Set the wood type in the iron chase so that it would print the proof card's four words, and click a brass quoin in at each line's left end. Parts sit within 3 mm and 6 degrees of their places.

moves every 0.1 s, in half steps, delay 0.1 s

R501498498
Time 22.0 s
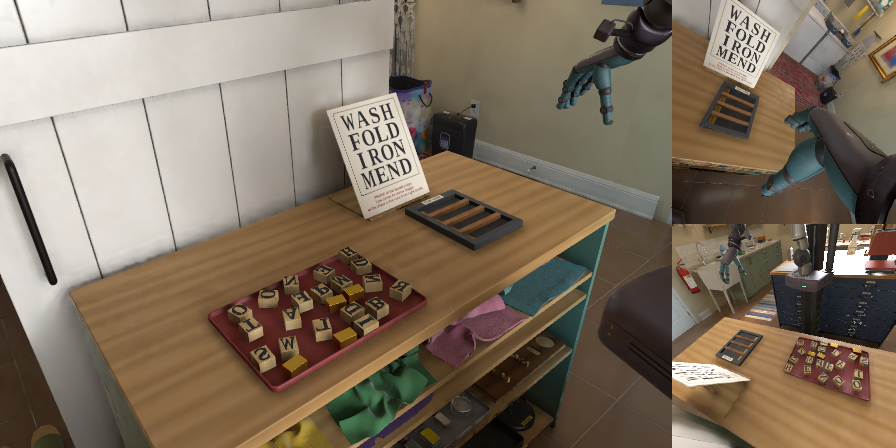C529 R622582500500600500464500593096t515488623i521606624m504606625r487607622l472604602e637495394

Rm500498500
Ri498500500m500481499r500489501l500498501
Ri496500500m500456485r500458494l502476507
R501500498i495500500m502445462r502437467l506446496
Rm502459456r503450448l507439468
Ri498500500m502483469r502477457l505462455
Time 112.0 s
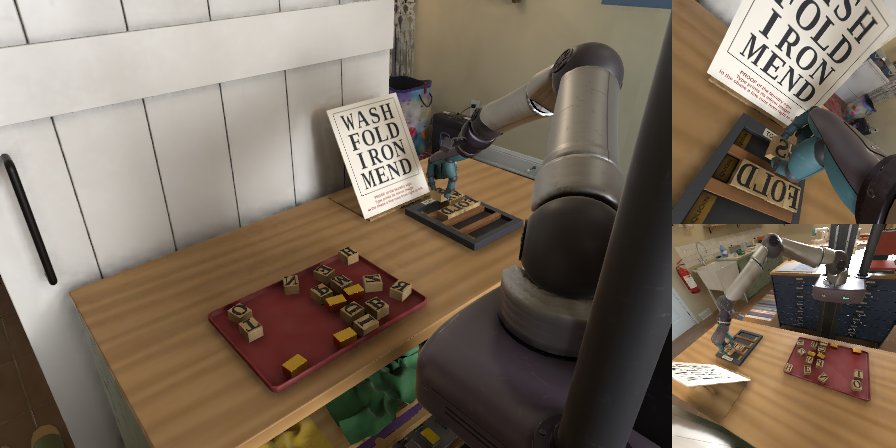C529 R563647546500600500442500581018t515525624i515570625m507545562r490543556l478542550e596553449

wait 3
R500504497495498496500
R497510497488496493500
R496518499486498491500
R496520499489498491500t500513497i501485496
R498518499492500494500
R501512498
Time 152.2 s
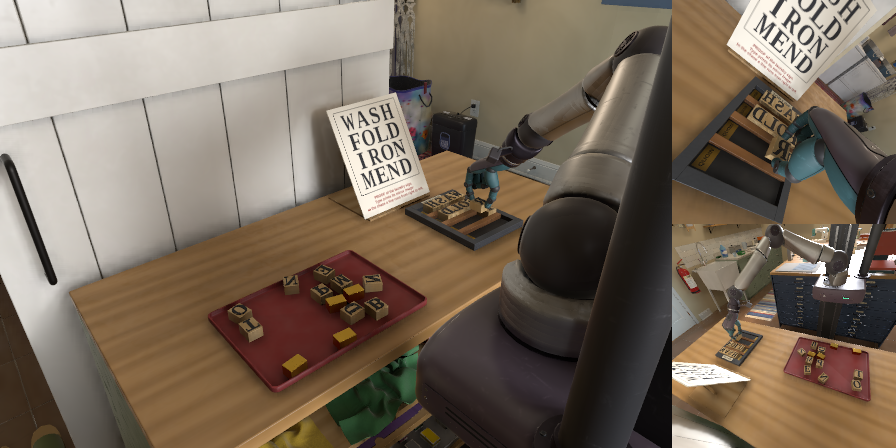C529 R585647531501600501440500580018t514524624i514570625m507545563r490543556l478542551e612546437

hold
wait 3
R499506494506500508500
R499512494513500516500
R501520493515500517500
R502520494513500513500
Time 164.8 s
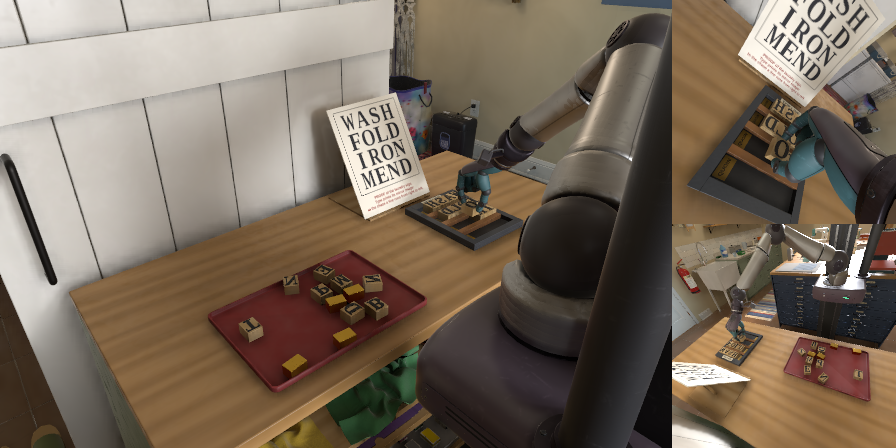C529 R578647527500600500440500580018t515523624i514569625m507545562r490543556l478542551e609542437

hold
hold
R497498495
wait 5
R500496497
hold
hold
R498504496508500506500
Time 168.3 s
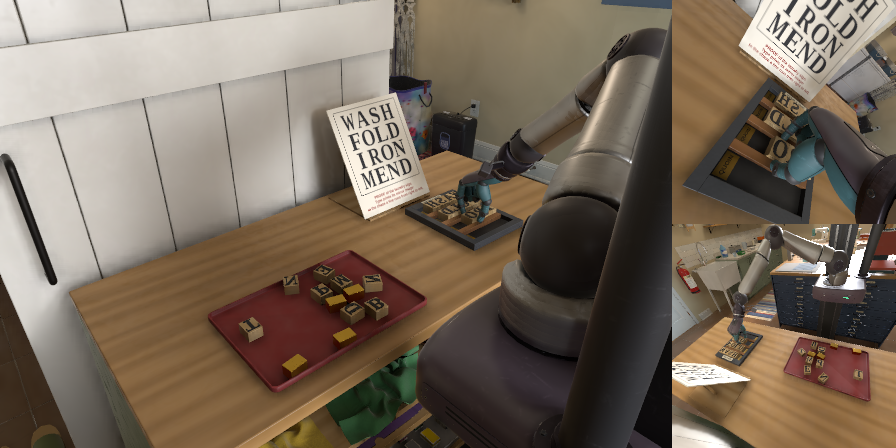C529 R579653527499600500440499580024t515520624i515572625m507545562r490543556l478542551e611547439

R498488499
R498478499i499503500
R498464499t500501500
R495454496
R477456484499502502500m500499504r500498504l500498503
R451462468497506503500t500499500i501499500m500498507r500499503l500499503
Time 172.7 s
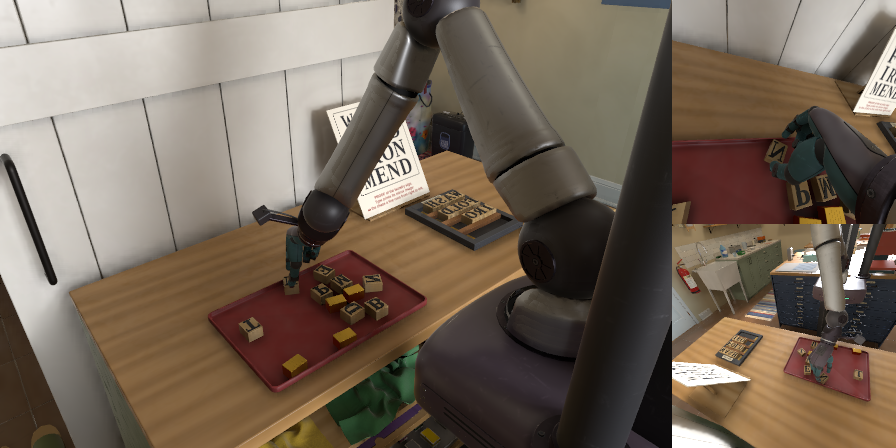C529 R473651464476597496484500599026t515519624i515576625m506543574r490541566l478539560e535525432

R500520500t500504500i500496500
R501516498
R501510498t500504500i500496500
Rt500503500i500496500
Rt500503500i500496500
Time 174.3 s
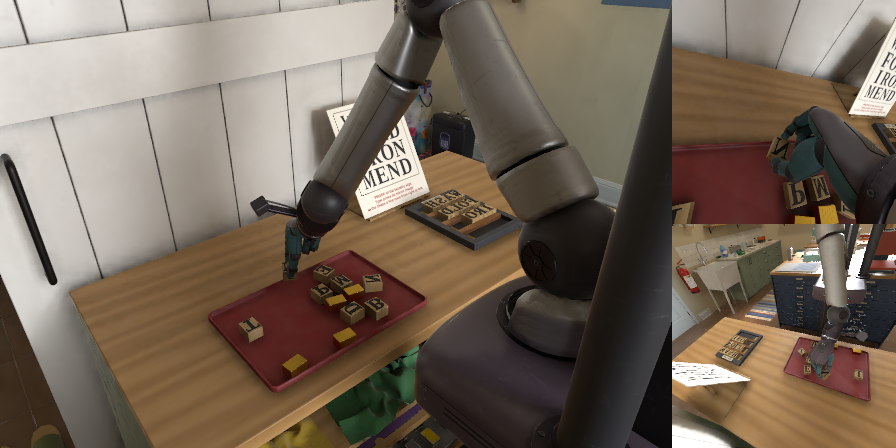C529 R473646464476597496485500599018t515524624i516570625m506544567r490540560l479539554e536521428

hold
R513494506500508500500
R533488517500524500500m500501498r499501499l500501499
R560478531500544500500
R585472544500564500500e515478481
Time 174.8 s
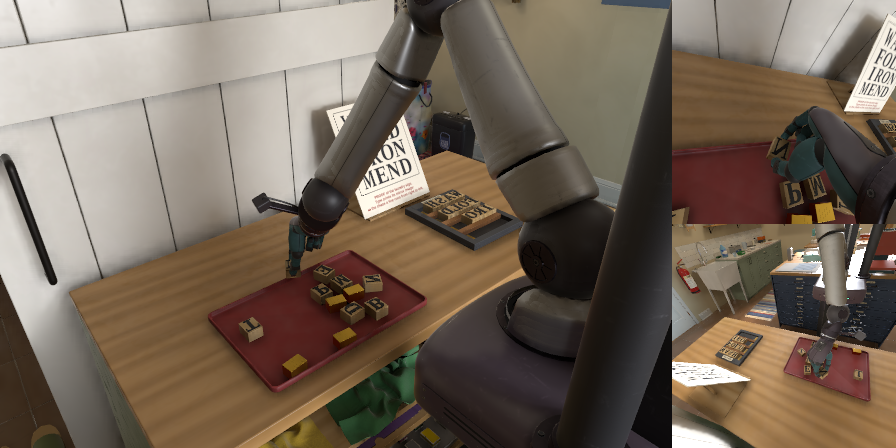C529 R475645466476597498492500600018t515524624i516570625m506544563r490542557l479541551e536520427

R602468555501578498500r500501499l500501500e518480484
R613472561501586498500
R617476562500588497500
R617486562498590499500
R617492562498590499500
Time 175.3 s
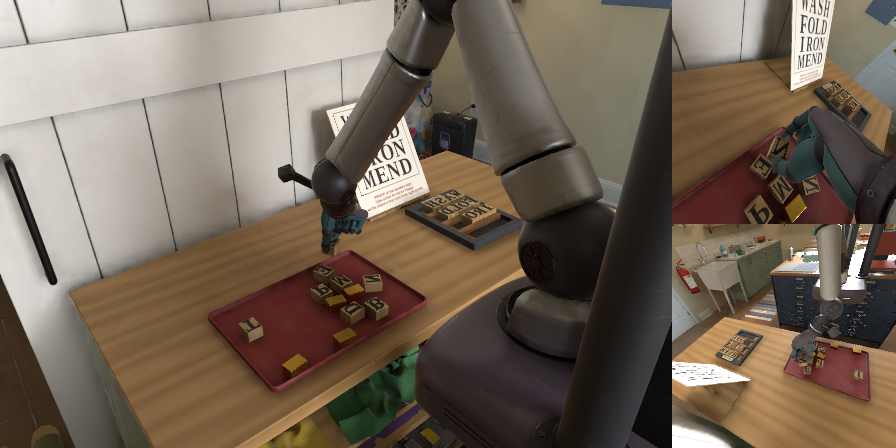C529 R496640478479597511545500589018t515524624i516570625m506545563r490543556l478542551e539516424

R616496564498590499500
R614498562500590497500
R614500562500590497500
R613500564501590498500
R615500565500590500500
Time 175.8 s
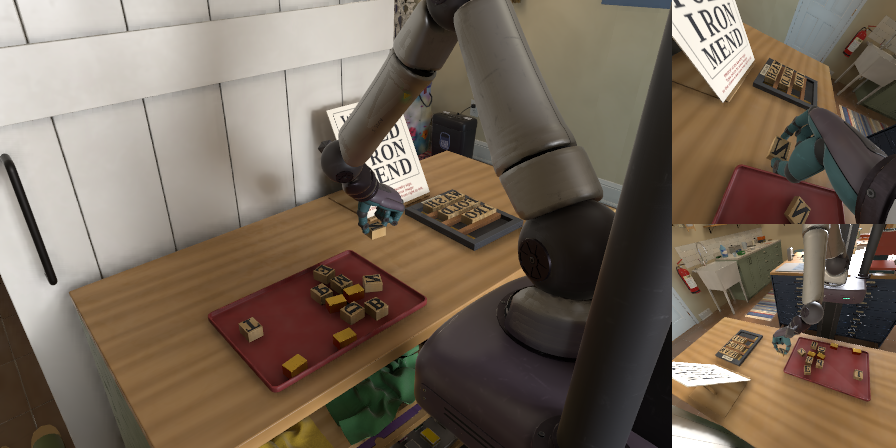C529 R520639491490597521590500545018t515524624i516570625m506545563r490543556l478542551e542520430

R613500564500588500500
R613500564498588499500
R613502564498588499500
R613506567498588499500
R612512565500588500500
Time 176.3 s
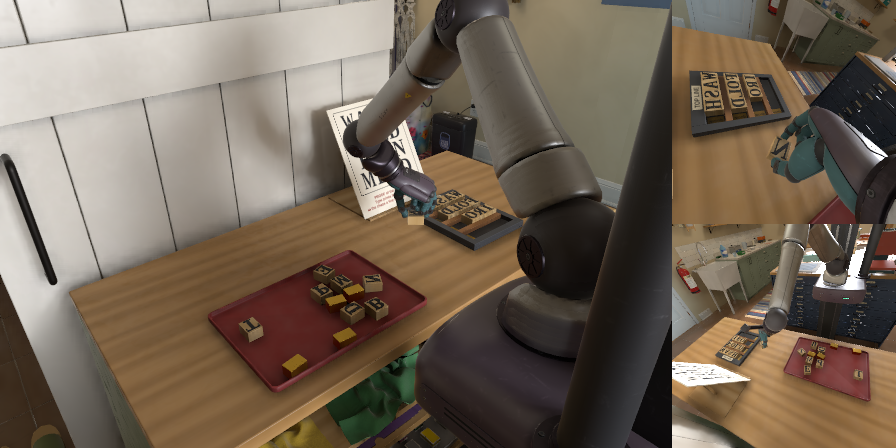C529 R541640504503597523599499489018t515524624i516570625m506545563r490543556l478542551e548529440

R613520567500590500500
R607526562500584500500
R598528557500576500500
R580526547500562500500
R560520534500548500500
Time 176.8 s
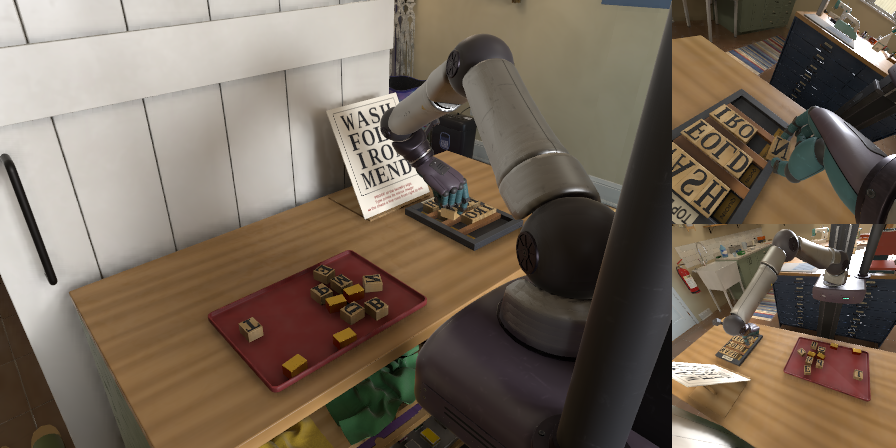C529 R566644518516598515572499430018t515524624i516570625m506545563r490543556l478542551e556549453

R539514522500530500500
R521506509
R509500502503506500500
hold
hold
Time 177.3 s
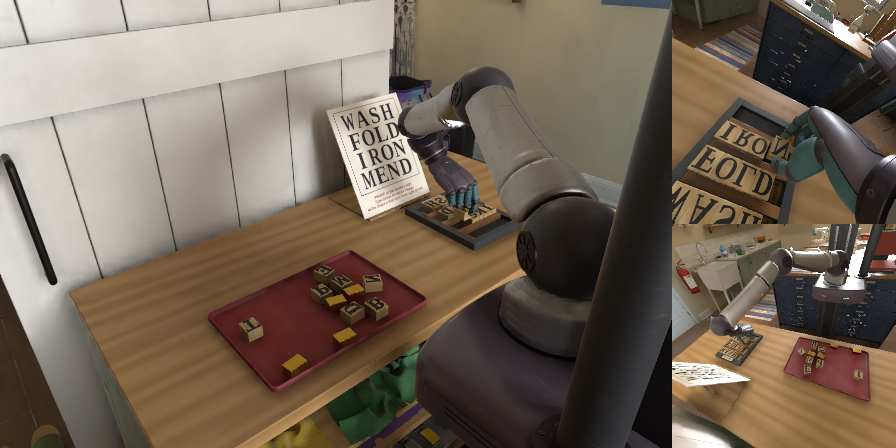C529 R572647522518598512558499419018t515524624i516570625m506545563r490543556l478542551e560562458

hold
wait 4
R498498496
hold
hold
hold
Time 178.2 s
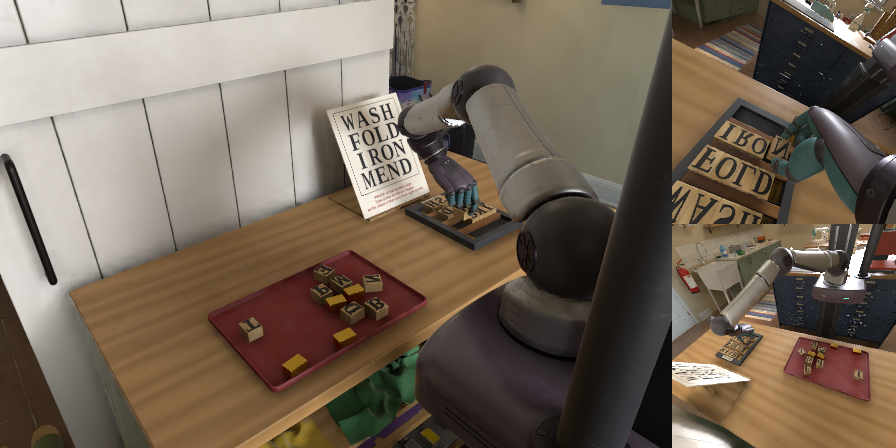C529 R572647522518597513558499419018t515524624i516570625m506545563r490543556l478542551e560561457

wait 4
R501506496506500502500
R499512494512500507500
R501518493514500509500e526472493
R501520493514500509500e527478496
R501518496e521494499
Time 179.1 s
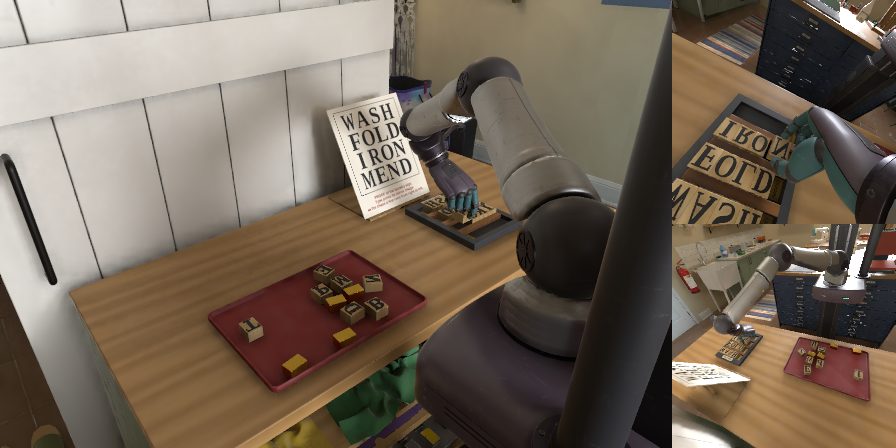C529 R572649522515597518558506419018t515524624i516570625m506545563r490543556l478542551e561558457

R500514497e508500499
R501508496
R505504494
R504502495494500495500
R500504500486500491500
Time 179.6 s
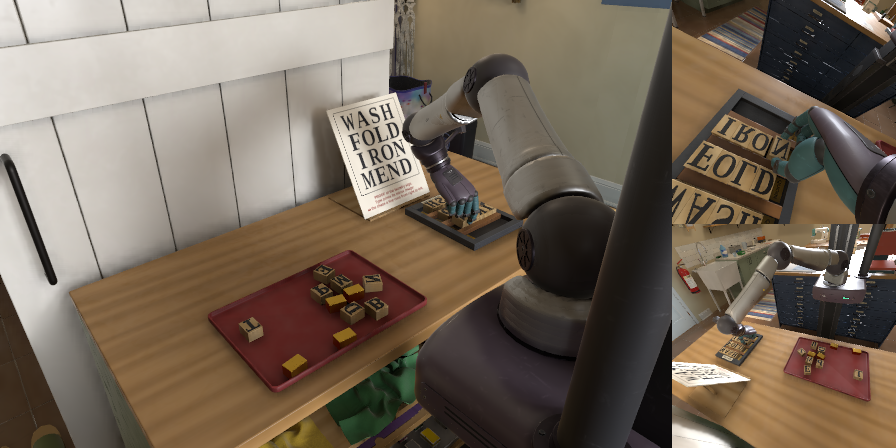C529 R572652521514597521558509419018t515524624i516570625m506545563r490543556l478542551e564557457

R497508503483500489500
R497510503
R502506504494500495500
R506504505t501510498i501491498
Rt500503500i500497500
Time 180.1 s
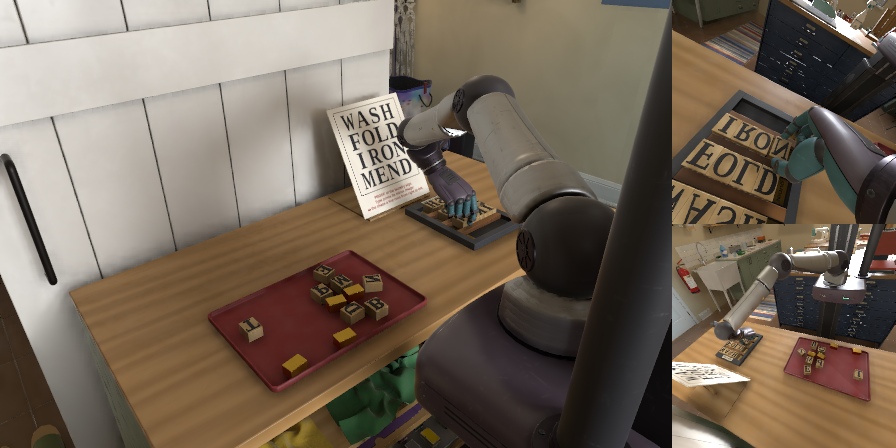C529 R572653522519597513558499419018t515524624i516569625m506545563r490543556l478542551e561566458

R504500501t500499500i500501500
Rt500498500i500502500
hold
hold
hold
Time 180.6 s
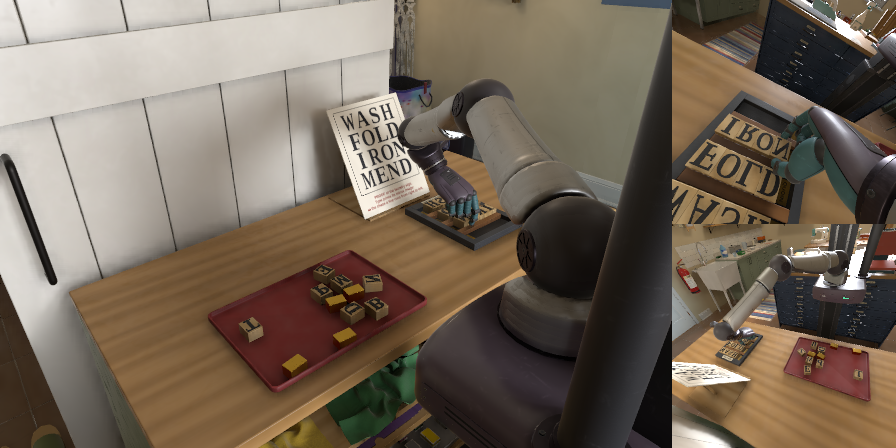C529 R573653522519597512558499419021t514523624i515572625m506545563r490543556l478542551e561567459

Rt501498500
hold
hold
Rt501497501
R500496497
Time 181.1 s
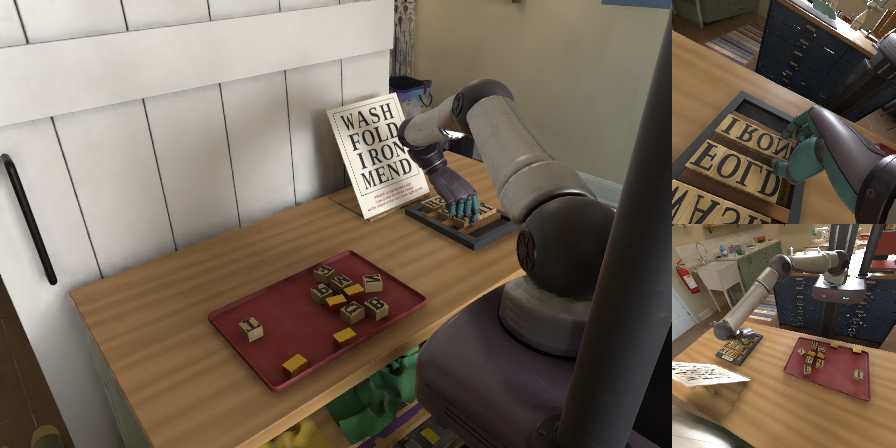C529 R573653522519597513558499419021t515522624i515572625m506545563r490543556l478542551e561567459

R500486497
R501474498t501497500
R501460498t501497500
R494456492498494499500m500499502r500499502l500499501
R473458476496484499500t499500500i500501500m500499506r500499504l501498503
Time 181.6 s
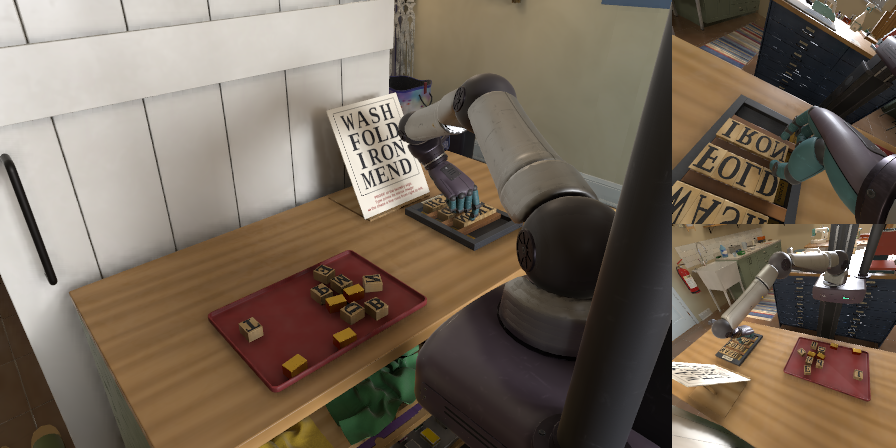C529 R573649523519597513558499419024t516519624i515572625m506545563r490543556l478542551e561565458

R449464455493468499500t499501500m500499508l501497504
R418466433490450500500m500499507r500499506l501499505
R398466417487438500500t500499500i500502500m500500505
R385470406484430497500t500498500i500502500m500501503r500499505l500499503
R382478401484428495500m500501502r500500502l500500502e441416449
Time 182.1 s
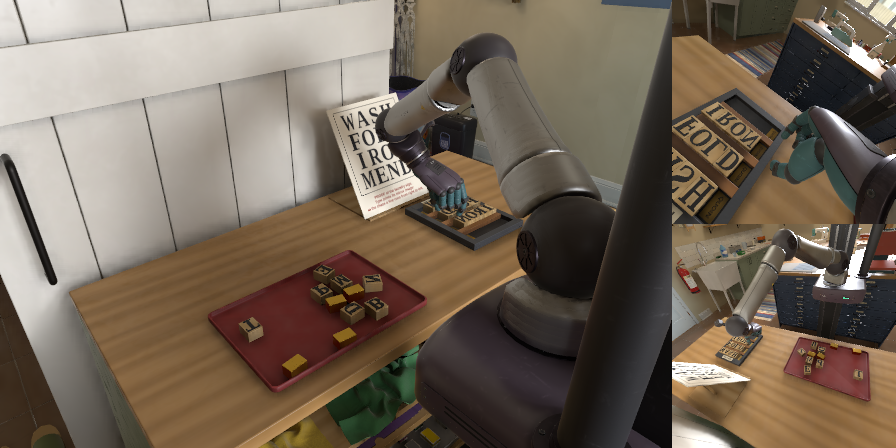C529 R559642512516598512579494439024t515519624i515574625m506543572r490541564l479539557e557548453

R379490401484426495500r500500502l500500502e435432450
R379496401485426493500m500500501
R379500401486424491500
R379502401488424490500
R379506401489424488500
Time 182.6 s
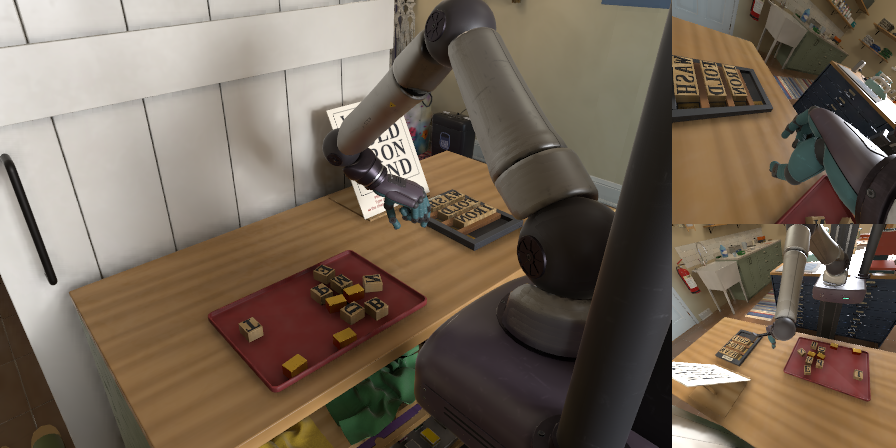C529 R537641494515598510598487483026t515518624i515575625m506544574r490540566l478539559e545534443

R379512401490424487500
R379520401491426485500
R385528404493428487500
R397532414494436488500
R416530429496446489500
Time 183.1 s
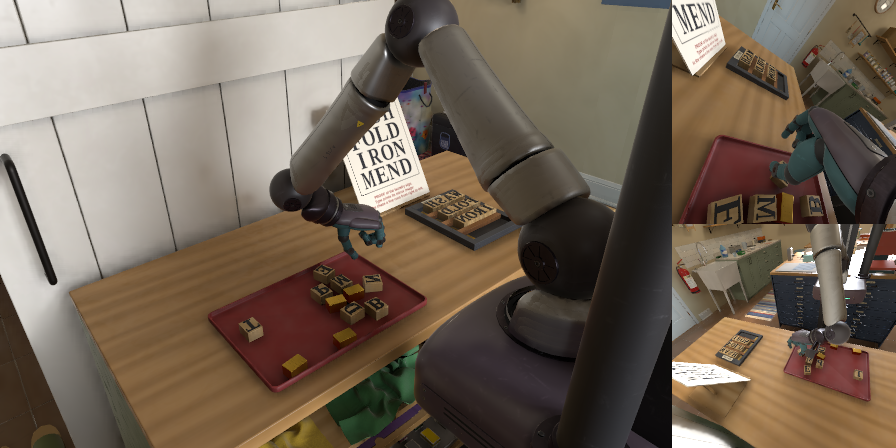C529 R510644473519597513589477541026t515518624i515575625m506544574r490540566l478539559e530531434

R438526447498458493500
R458518463499472494500
R478510479500484497500
hold
hold
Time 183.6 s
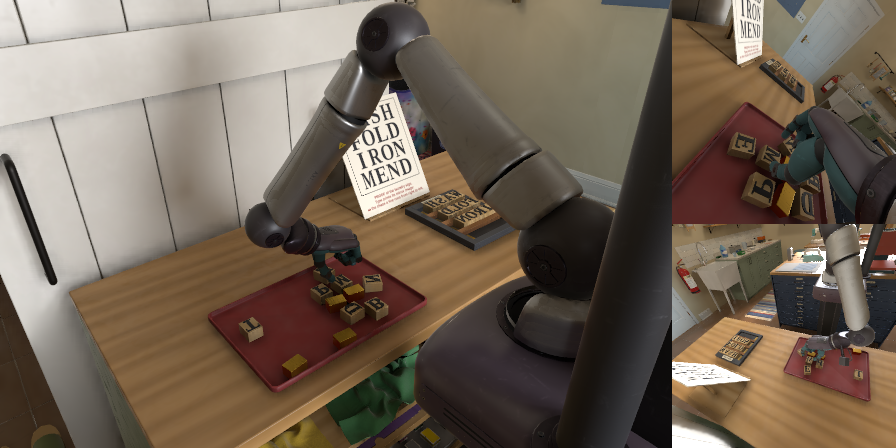C529 R499649464521596516575474561026t515518624i515575625m506544574r490540566l478539559e520534430

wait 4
R504500501
hold
hold
hold
R503498500
hold
hold
R503500500
R506502499
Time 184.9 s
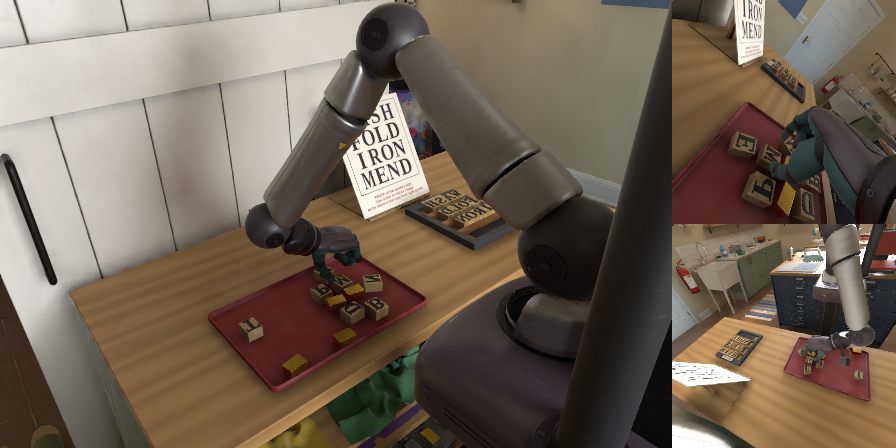C529 R499649464520596516574474561026t515518624i515575625m506544574r490540566l478539559e520534430

R506510499
R504518498
R503522500
R502520501
R507512504
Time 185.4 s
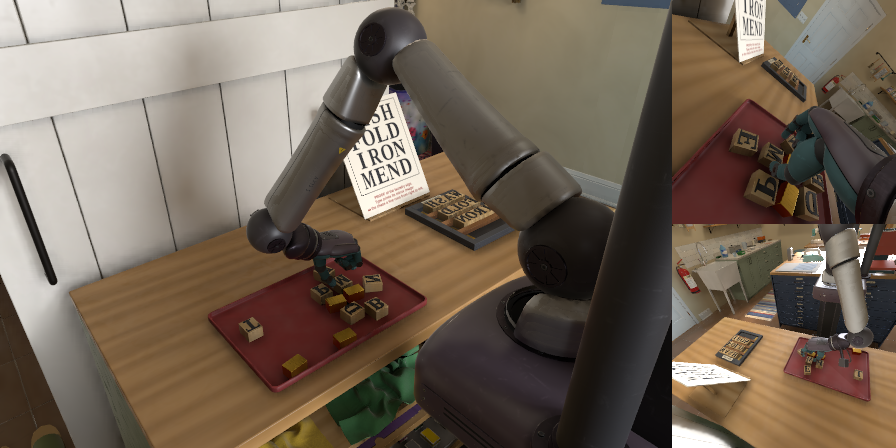C529 R499651464520596516575474561026t515518624i515575625m506544574r490540566l478539559e519536431

R512504507
R515500510
R517498511
R517500511
R518498512
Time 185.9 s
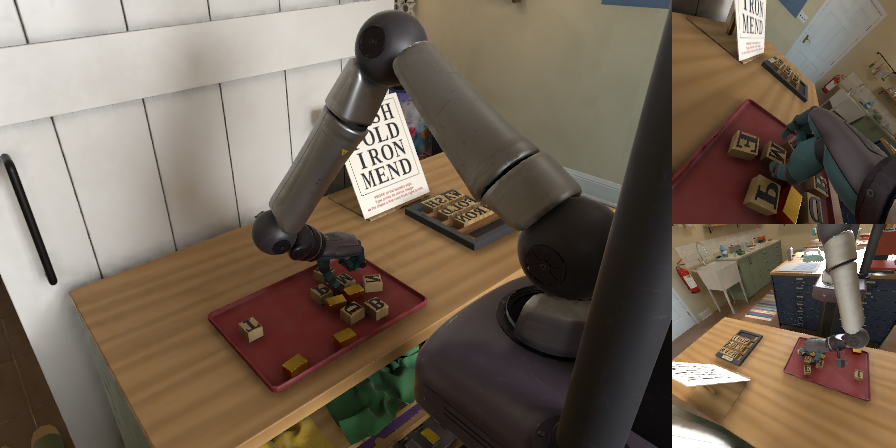C529 R501653465520596516574474561026t515518624i515575625m506544574r490540566l478539559e519537432

R518500512
R517498511
R512494507
R506486502
R501472498
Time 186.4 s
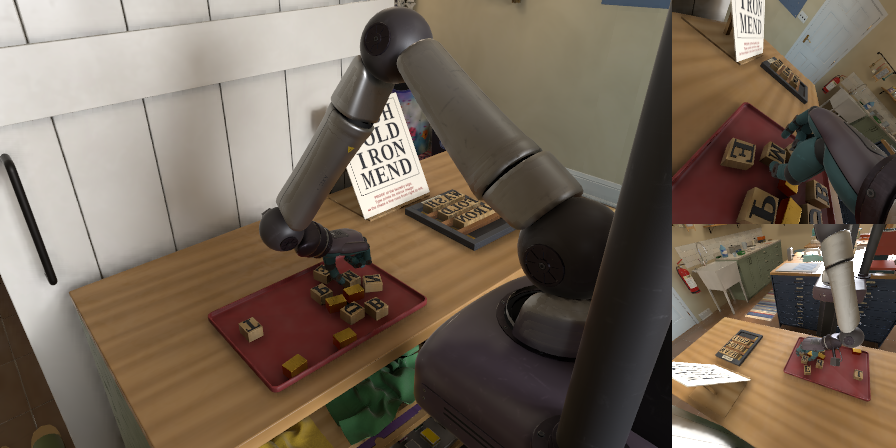C529 R504652468520597516575474561026t515518624i515575625m506544574r490540566l478539559e521536433

R501464498
R501470498
R503482500
hold
hold
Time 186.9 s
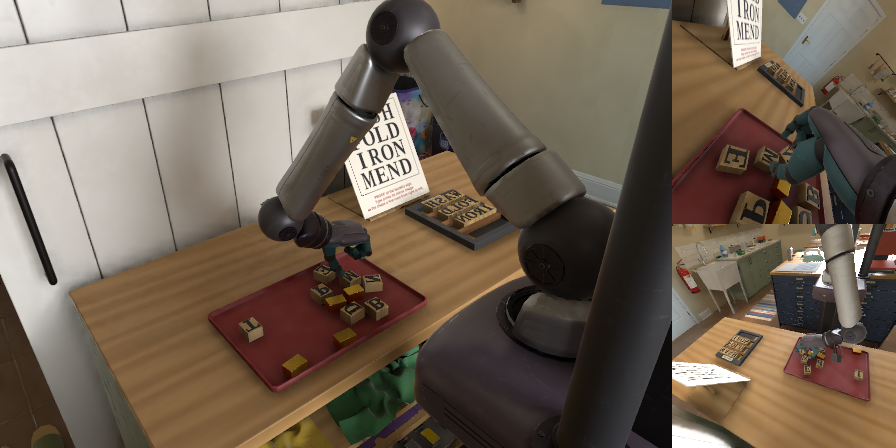C529 R504648467520596516574474561026t515518624i515575625m506544574r490540566l478539559e523532431

R501498498
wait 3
R503500500501516506500t500501500
R502500501501532508500t500505500i500495500m500500499r500500499
R502502501503552513500t500501500i499500500m500500501r500499500
R502504501504568514500i499500500m500500501
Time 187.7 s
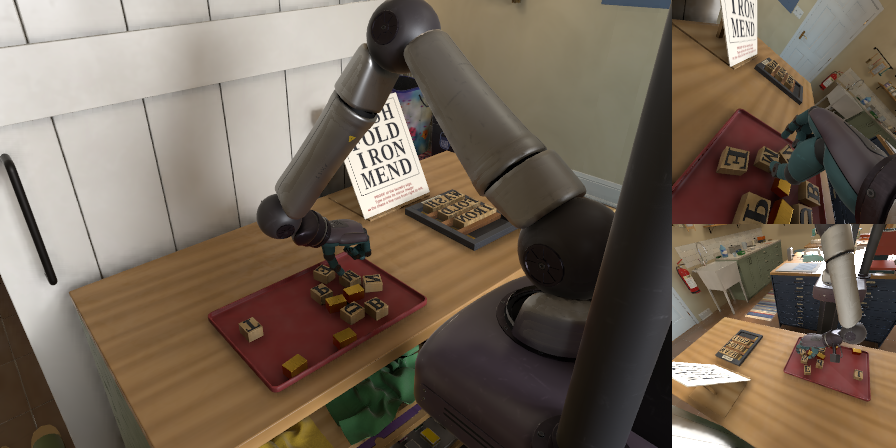C529 R504647467520597516577475558026t515518624i515575625m506544574r490540566l478539559e523533432

R503504500507578516500i500502500
R503504500509582518500
R503504500510582516500m500500499r500501500
R503504500513582516500
R501506498514582514500
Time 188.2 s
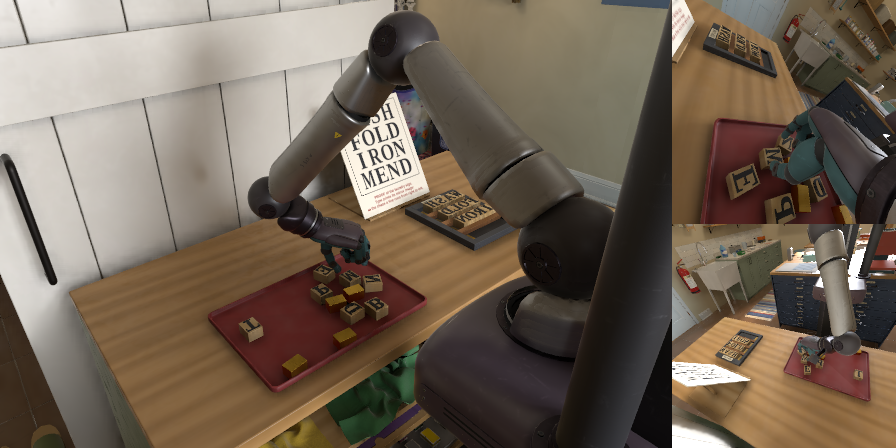C529 R503648467515598511598484507025t515519624i515575625m506544575r490540566l478539559e524538436

R500506497516580513500
R501506498515580510500
R501506498516580508500
R501506498516574505500
R501504498514564501500e524522525
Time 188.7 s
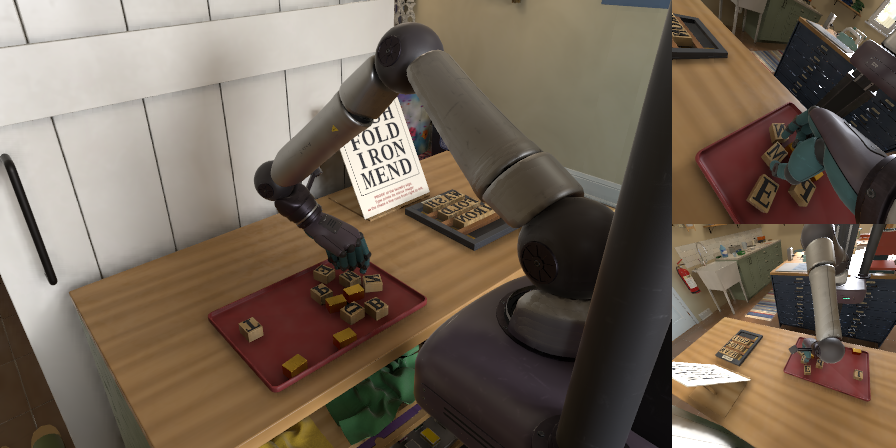C529 R503650467514598513590493456025t515519624i515575625m506544574r490540566l478539559e527542441

R500502497512548502500
R501502498507536501500e525520523
R501500498504520501500
hold
hold
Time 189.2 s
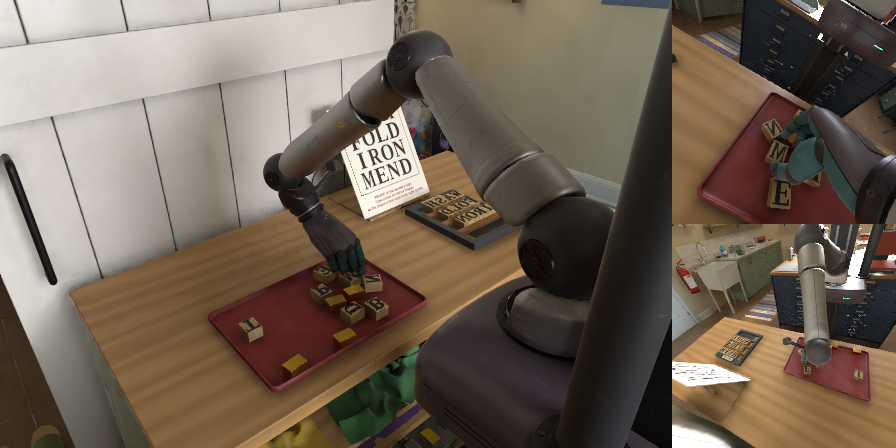C529 R503651467518597516566500425025t515519624i515575625m506544574r490540566l478539559e532546445

hold
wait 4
R500502500500502500500
R500506503
R500510503
R502514501
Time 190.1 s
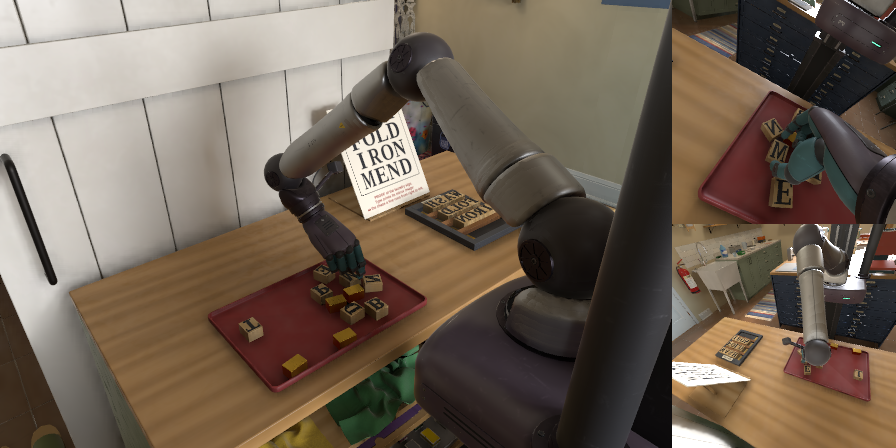C529 R503651468519597515564500423025t515519624i515575625m506544574r490540566l478539559e532546445

R500516500
R501518498t500505500i500495500
R503514497
R505510497i500495500
Rt500499500i500499500
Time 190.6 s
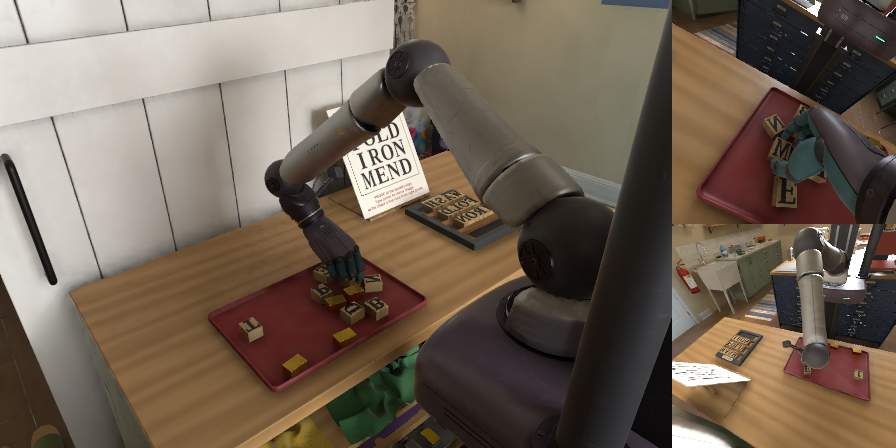C529 R503655468519597515564500423020t515523624i515572625m506543574r490540566l478539559e531549446

R504502498t500505499i500495499r500500499
Rt501511498i501490498m500500497r500500497l501500497
R501498498t501515497i501486497
R501488498m500500497r500500497
R501476498t501514497i502486497m500500497r500500497l501500498
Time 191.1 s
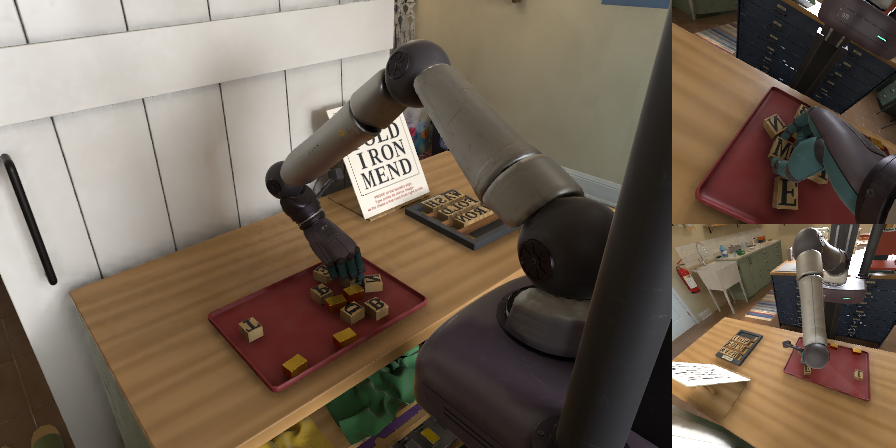C529 R503655468519597515564500423018t515524624i515570625m506544571r490540563l479539557e531549446

R501456498m500500497l501500498
R503444500m500500497r500500497l500500498
R503452500m500500497r500500497l500500498
hold
Rm500500497r500501497l500501498
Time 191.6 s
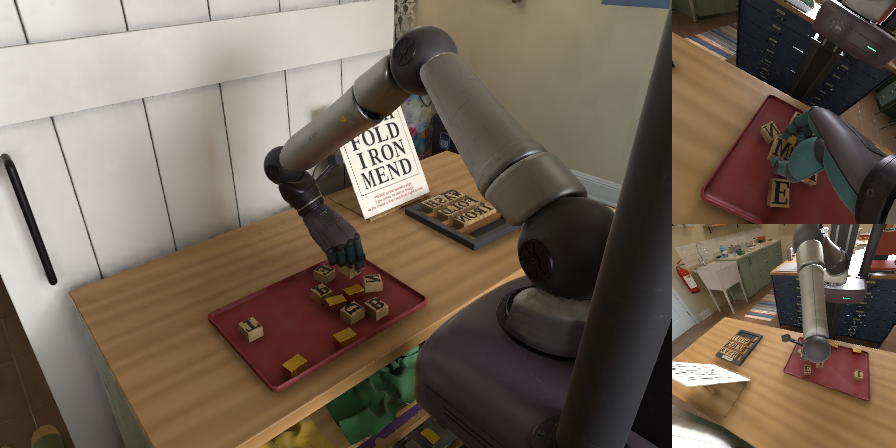C529 R503647468519597516564500423018t515524624i516569625m506544567r490540560l479539554e533544444

R501496498
hold
Rm500501498r499501499l500501499
hold
hold
R501500498r500502499l500501499
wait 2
R516492508500486500500
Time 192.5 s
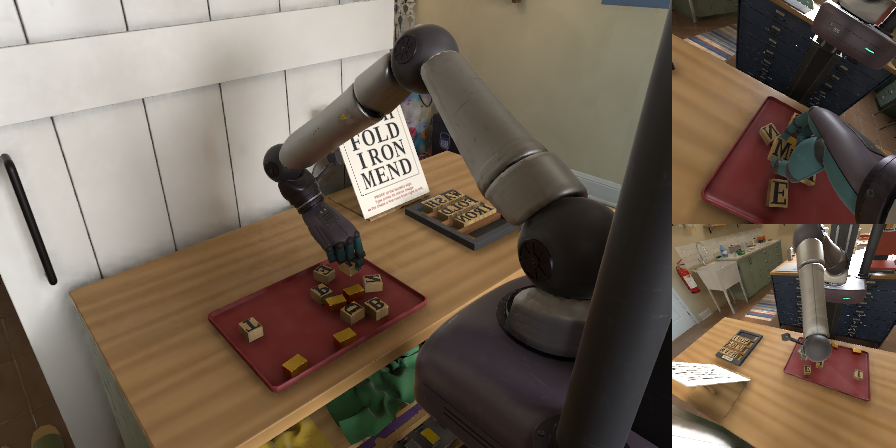C529 R503646467519597515564500423018t515524624i516569625m506545563r490543556l478542551e533543444

R536486519500468500500
R562478532500446500500
R581472543500430500500
R592472549500420500500
R596472553500416500500
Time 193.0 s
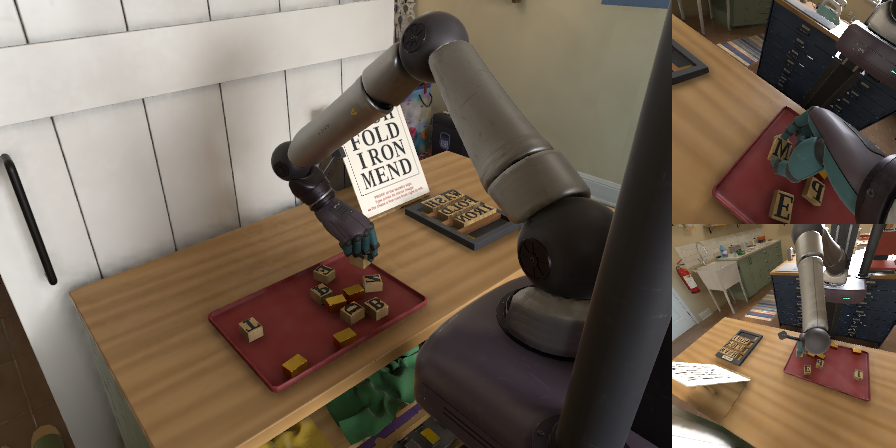C529 R509644471515597519577500436018t515524624i516569625m506545563r490543556l478542551e537538443

R596478553500414500500
R596482553500414500500
R596490553500414500500
R597494556500414500500
R597498556500414500500
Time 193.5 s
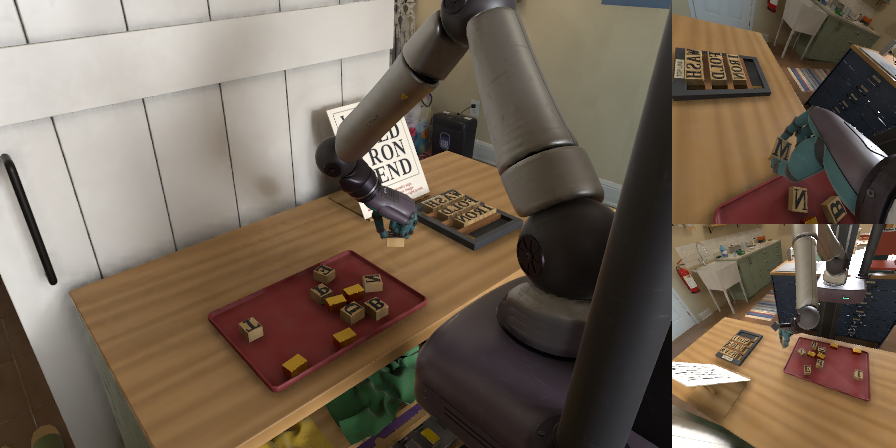C529 R529640484500597524600501497018t515524624i516569625m506545563r490543556l478542551e550524437

R595498554500414500500
R596498553500414500500
R596498553502414501500
R595500554502414501500
R595500554502414501500
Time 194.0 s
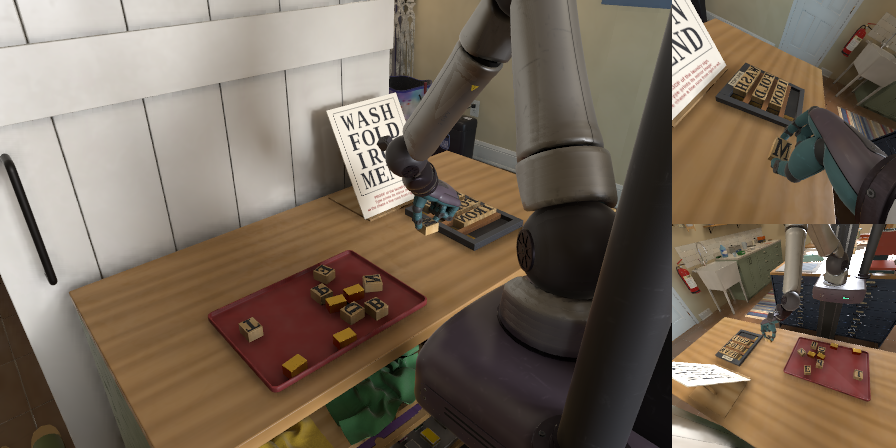C529 R548639495486597520584500555018t515524624i516569625m506545563r490543556l478542551e566516431

R595500554500414500500t502515497e601502487
R595500554500414500500
R595502554500414500500
R597502556502414501500
R597506558502416501500
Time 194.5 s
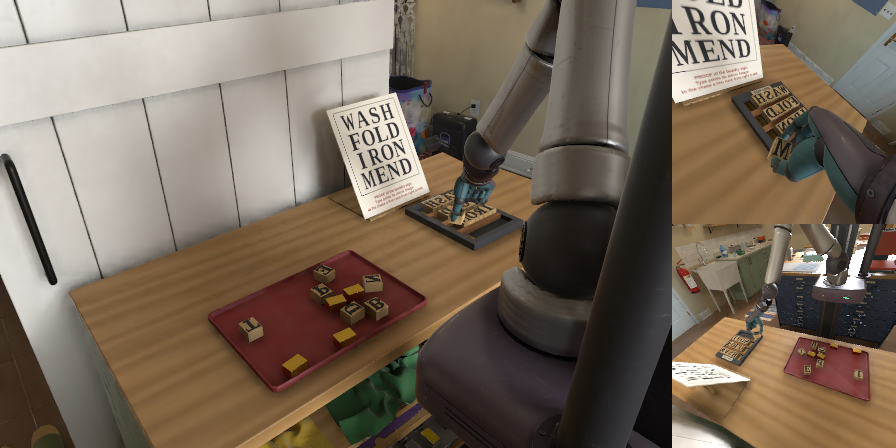C529 R566640506478597508537501593018t515524624i516570625m506545563r490543556l478542551e586517428

R598510560502416501500
R598516560502416501500
R597522558502416501500e592612526
R589524552502422501500e566614536
R577524545500432503500
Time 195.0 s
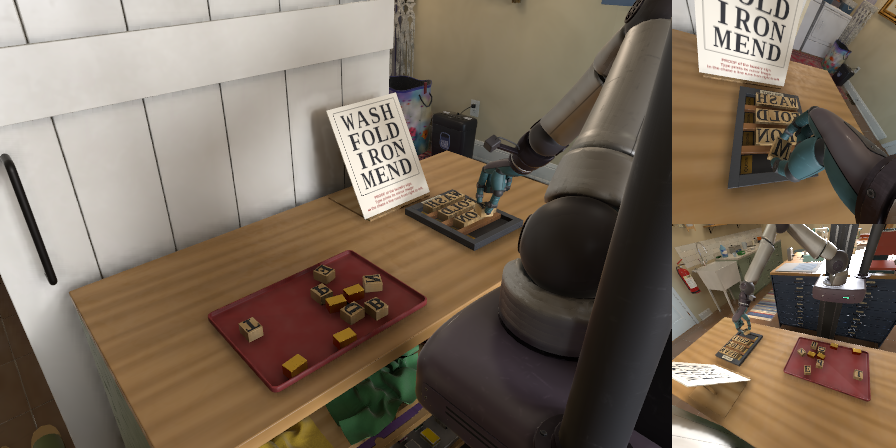C529 R586643518477597494477501597018t515524624i516570625m506545563r490543556l478542551e611533430

R559518532502448501500
R541514523502464501500
R522508511502478501500
hold
R503500500
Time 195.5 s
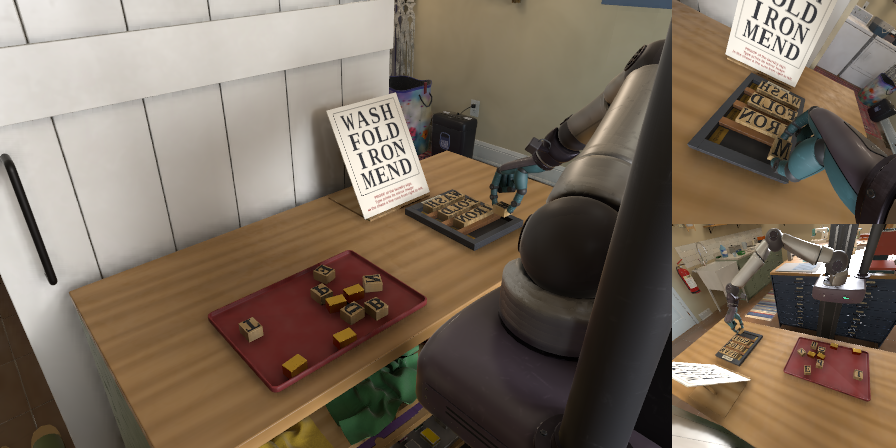C529 R598647525480597486444500583018t515524624i516570625m506545563r490543556l478542551e617551436

R501498498500500500500
hold
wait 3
R498496499
R497496497
hold
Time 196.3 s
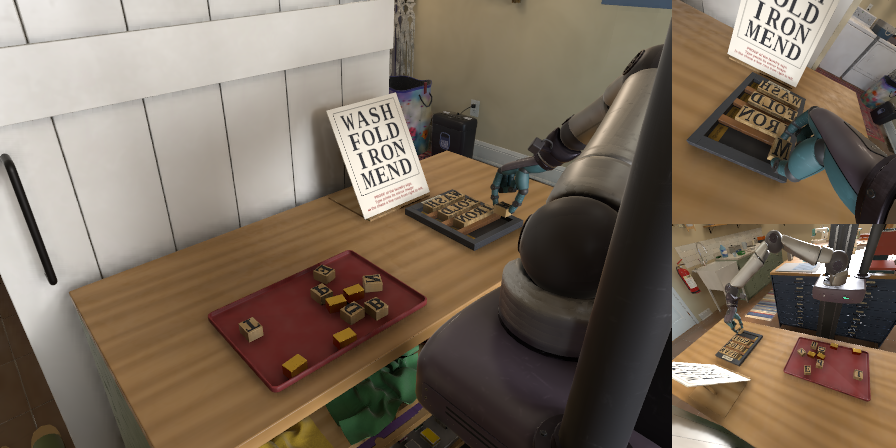C529 R598647525480597486443500582018t515524624i516570625m506545563r490543556l478542551e617552437

hold
hold
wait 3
R500504497507498504500
R501510496512496507500
R502518494515498510500
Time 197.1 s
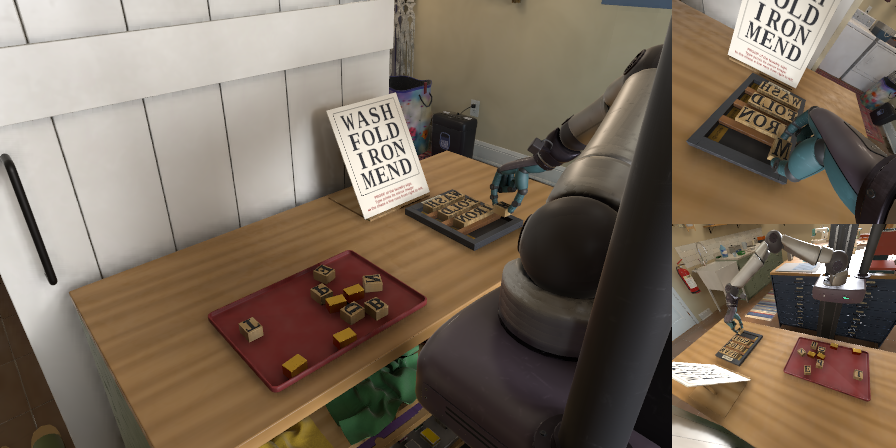C529 R598647525479597487442498582018t515524624i516570625m506545563r490543556l478542551e617552436

R502520494512498510500
R501520496508500506500
R501514496
R502508494
R504504493500500500500
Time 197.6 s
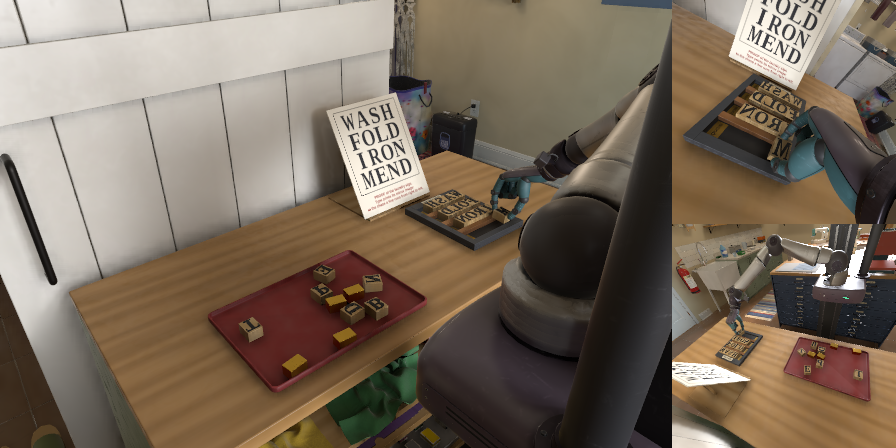C529 R598651525475596493442490581018t515524624i516570625m506545563r490543556l478542551e622556434

R501502496494500495500
R497504500488500490500
R496506505484500487500
R498510506488500490500
R501508506
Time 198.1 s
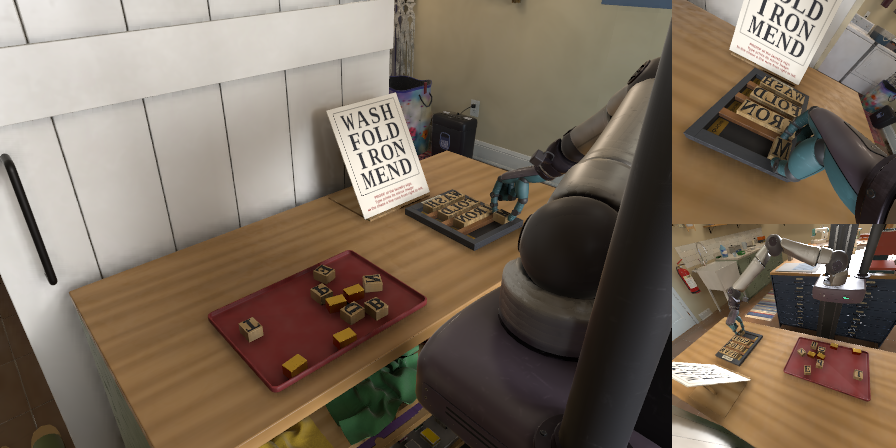C529 R598652525478597489441497581018t515524624i516570626m506545563r490543556l478542551e619556436

R503506505t501510498i501489498
Rt500504499i500497499
Rt500499500i500501500
R501500498t500497500i500504500
Ri500504500
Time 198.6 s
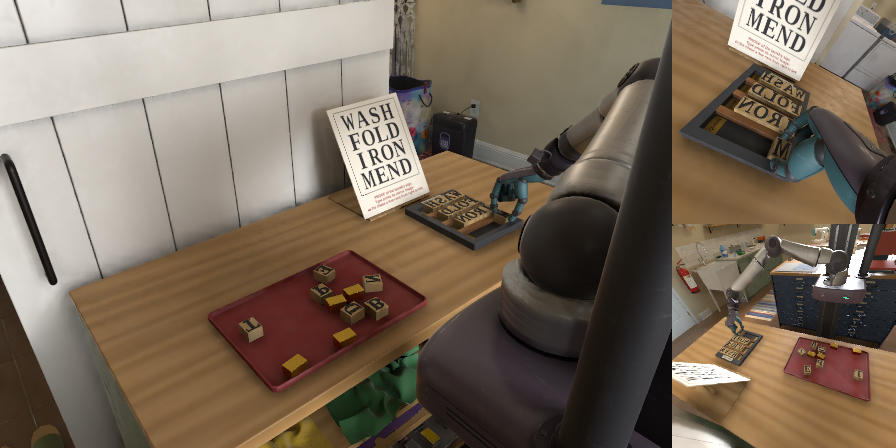C529 R599653526481597485441500581020t516523624i515570625m506545563r490543556l478542551e617557439

hold
Rt499498500
Ri500504500
hold
Rt499498500i500504501
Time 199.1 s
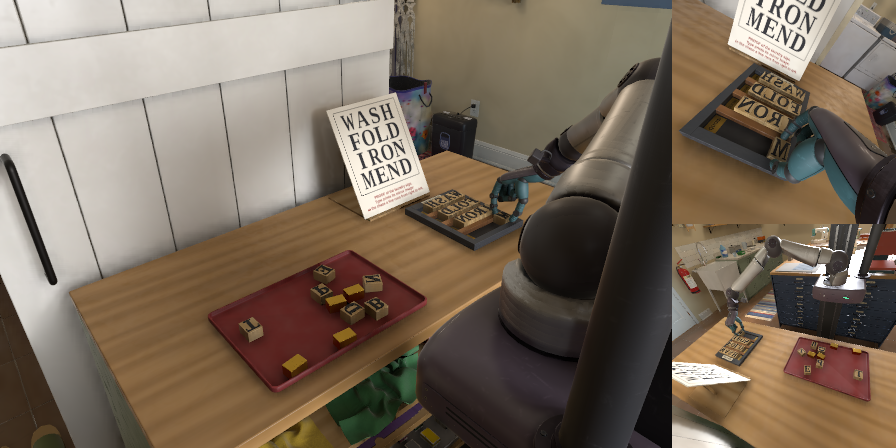C529 R599653526481597485441501581022t516521624i516572625m506545563r490543556l478542551e617557439

Ri500505501
Rt499498500
Rt499498500i499505500
Ri499506500
hold
R498494499
R498486499i499507501
R500472500
R500458500t500501500
